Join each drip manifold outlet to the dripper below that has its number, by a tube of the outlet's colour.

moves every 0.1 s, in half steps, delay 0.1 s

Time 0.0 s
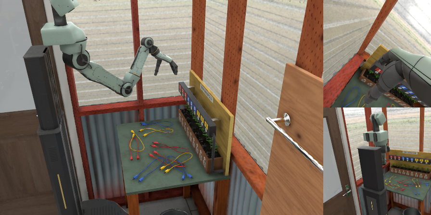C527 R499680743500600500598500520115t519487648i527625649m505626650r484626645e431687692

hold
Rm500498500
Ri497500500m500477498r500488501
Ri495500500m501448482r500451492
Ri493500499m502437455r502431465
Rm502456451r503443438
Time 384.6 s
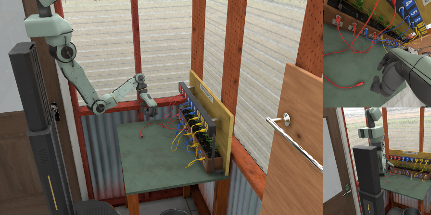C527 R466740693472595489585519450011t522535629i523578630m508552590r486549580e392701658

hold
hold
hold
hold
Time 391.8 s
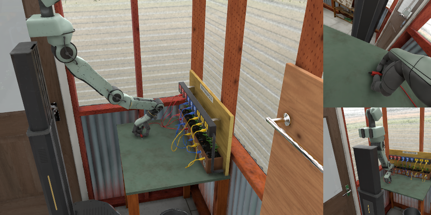C527 R455780692499599486400500506004t522539629i524572631m508552590r486549580e419687665

Rt500503500i500495500
Rt500504500i500495500
R500498500t501504498i501496498m500500499
R500496500t502513493i503489492m500500497r500500497
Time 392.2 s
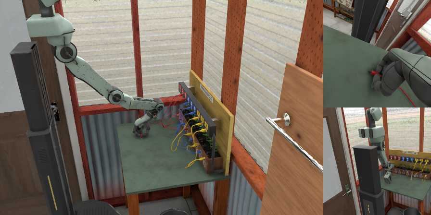C527 R455780692499599486400500506000t522541629i524567632m508552590r486549580e419687665

R500496500t502520488i504481486m500499496r500500496
R500490500t503522487i504480485m500500496
R500484500t502523487i503478485m500500496r500500497
R498480498m500500496r500500497
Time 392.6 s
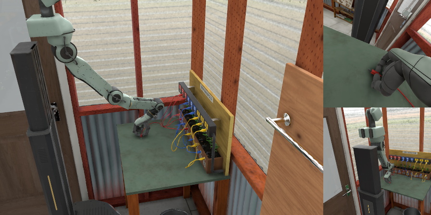C527 R455778692499599486400500506000t523542628i525567631m508552585r486549576e417688664

R500480498t503523487m500500496r500500497
R500486500m500500496r500501497
R500492502
Ri505477484m500500497r500501497
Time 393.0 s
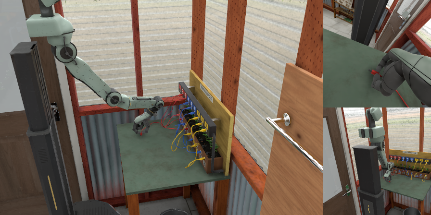C527 R455774692499599486400500506000t523542629i525567631m508552580r486549572e416689663

hold
Rm500501498r500501497
hold
R502498500m500502498r500501498
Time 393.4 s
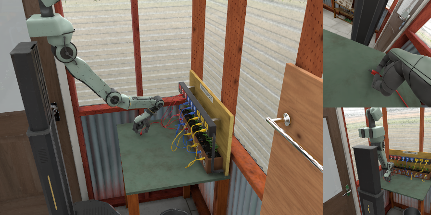C527 R455774692499599486400500506000t522542629i524567632m508553577r486551568e416689663

R508488506498506496500
R515476515494514492500
R521466523488526489500
R523462529482536489500
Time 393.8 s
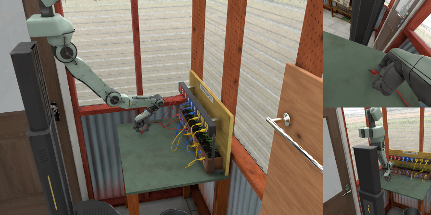C527 R456772693502599484401503511000t522542629i524567632m508554575r486551567e415690664

R525458531477546487500
R524456533473552487500
R522456533473556487500
R519458531473556487500
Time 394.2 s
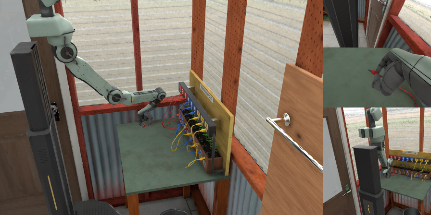C527 R462761700502593464413520546000t522542629i524567632m508554575r486551567e419686668

R517458531473556485500
R519458531475556485500
R517458529475556487500
R519458529475558485500
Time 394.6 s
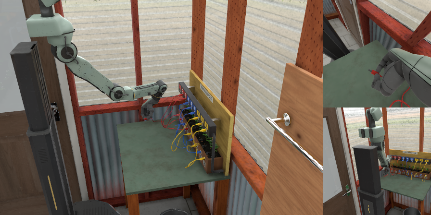C527 R465752706494585448438538569000t522542629i524567632m508554575r486551567e420683671

R519458527477558485500
R519458527479556485500
R521458525479556483500
R521458523479558481500
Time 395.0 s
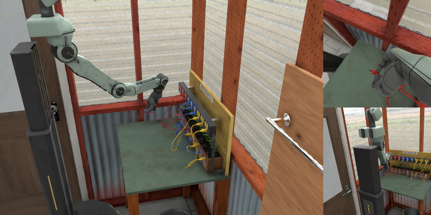C527 R469741712475575439482559579000t522542629i524567632m508554575r486551567e423679675

R523458521481558481500
R523460519481558483500
R523460517481558483500
R525462517483558481500
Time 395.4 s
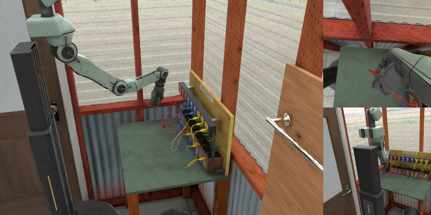C527 R474732717458570443525570567000t522542629i524567632m508554575r486551567e425676678

R525464517483558479500
R525466515483558479500
R525468513485558479500
R525472513487558479500
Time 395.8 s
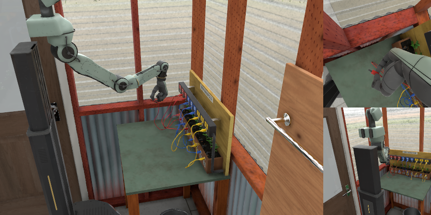C527 R478725721447571454557570542000t522542629i524567632m508554575r486551567e426673680

R525476513489558477500
R525478513491558478500
R526482511491558478500
R528484511493558476500
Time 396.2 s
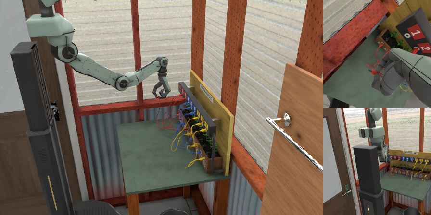C527 R484720724442577473579561505000t522542629i524567632m508554575r486551567e427671682

R528486511495558474500t503522487i505477482
R528488511495558474500
R528492509497556474500
R528494509499556472500
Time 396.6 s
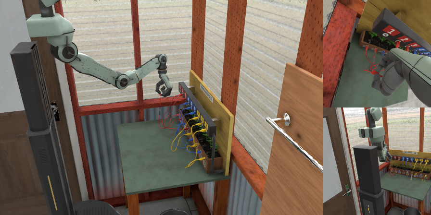C527 R491717728451587494582545465000t523542629i525567632m508554575r486551567e427670685

R528494509501558470500
R530494507503556470500
R530496505505554470500
R530498505505554468500
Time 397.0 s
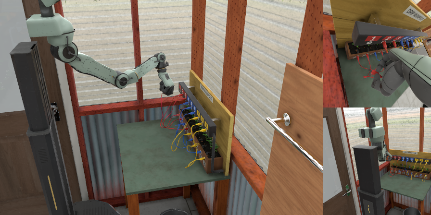C527 R498716730473595513568528432000t523542629i525567632m508554575r486551567e426669686

R528498505508554466500
R530498505510554466500
R528500505509548470500
R526498505509538472500
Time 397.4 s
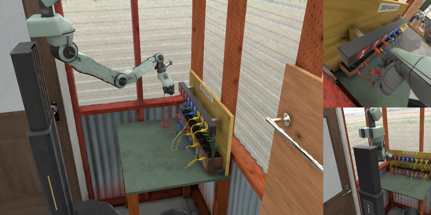C527 R506716732505597523540520410000t523542629i525567632m508554575r486551567e424669688

R524500503509528478500
R522502501507520486500
R516500501504512492500
R510498500
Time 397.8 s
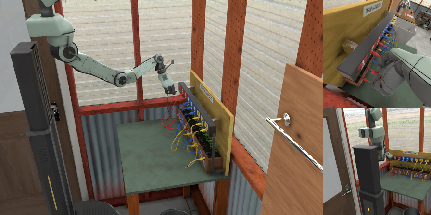C527 R513715733527593526520521404000t523542629i525567632m508554575r486551567e424668690

hold
R502498502
hold
R500500500
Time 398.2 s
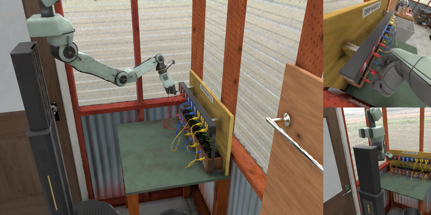C527 R514715733528593526520521404000t523542629i525567632m508554575r486551567e425667690

hold
hold
R506500500
R510502500
R512502501
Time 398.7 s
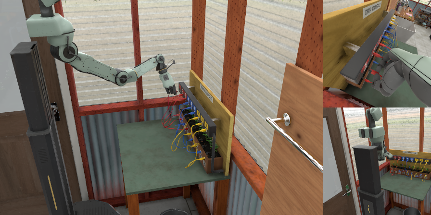C527 R515715733528592526520521404000t523542629i525567632m508554575r486551567e426666690

R512502503
R510500502
R510498502
R508496500
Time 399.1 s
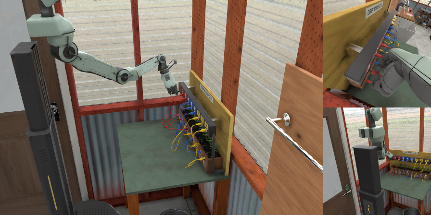C527 R517716734527593526520521404000t523542629i525567632m508554575r486551567e427664691

R506496500
R506496500
hold
hold
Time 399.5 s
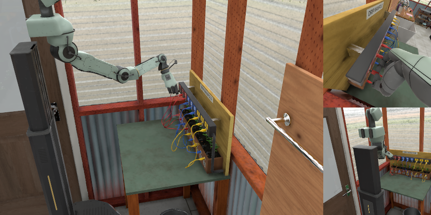C527 R518715734527593526520521404000t523542629i525567632m508554575r486551567e428662691

R506494500t502518491i504480485r500501500
R508490500t502514493i503483488
R510490500t502511495i503485490
R508494500t502510496i503487491
Rt502509497i503488492
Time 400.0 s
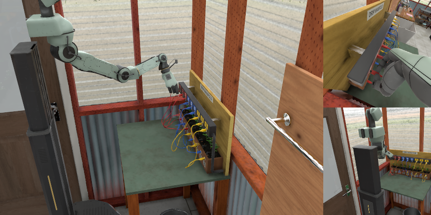C527 R519714734527593526520521404000t522542629i524567631m508554575r486552567e429661691

R504494500t502508497i501489492
R504494502500500498500t502508497
Rt503507497i499490493
Rt503510495i501488492m500499501r500499501
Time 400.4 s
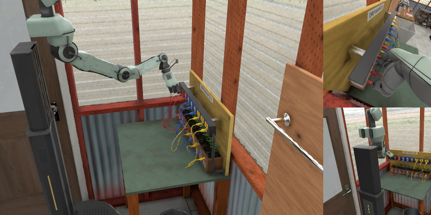C527 R520714734528593526520521404000t521541630i526567631m508554575r486552567e429661692

Rt504517491i503482488m500499502r500499502
Rt505523486i505477483
R504498502t505524486m500501500r500501500
R506498502t505525486r500500499
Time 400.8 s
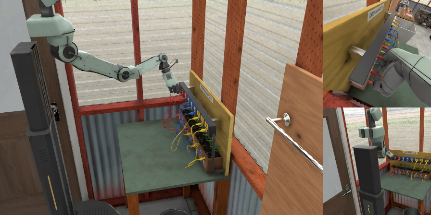C527 R520714734528593526520521404000t521541630i525566631m508553577r486551569e429661692

R512496503i505477483r500500499
R518496505m500500499
R522496507
R524496507
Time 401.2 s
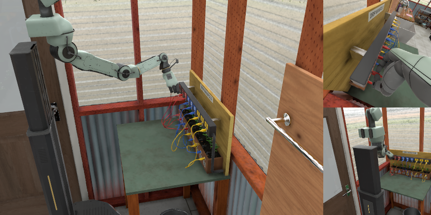C527 R521714734528593526520521404000t521542630i525567631m508554576r486552568e430658692

R520494507
R518492507t506524485i505476484
hold
hold
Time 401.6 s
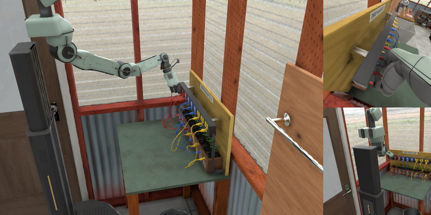C527 R522714735527593525519520404000t518543629i524568632m508554576r486551568e432655693

hold
R514494507
hold
hold
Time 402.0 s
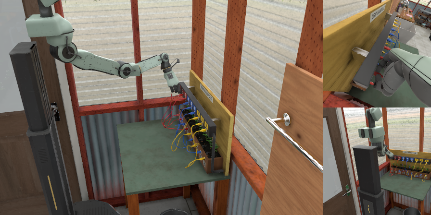C527 R522714735528593525519520404000t517543629i524568632m508554576r486551568e432655693

R510498502
R504500500
R500502498
R496502498
